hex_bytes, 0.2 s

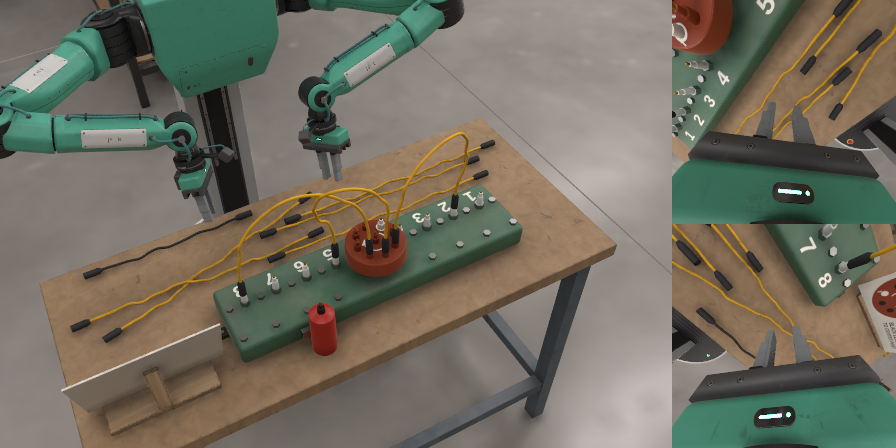R -348 1142 1136, 16 96 -25, -2 -24 -97, 25. L -67 1168 1277, 12 95 -28, -82 25 51, 25. Base. Camera 1320, -4 72 69, 100 5 0

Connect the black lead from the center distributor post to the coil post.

5337FA8148496C56E0C62947A0C7E17B06A893BC67800800800
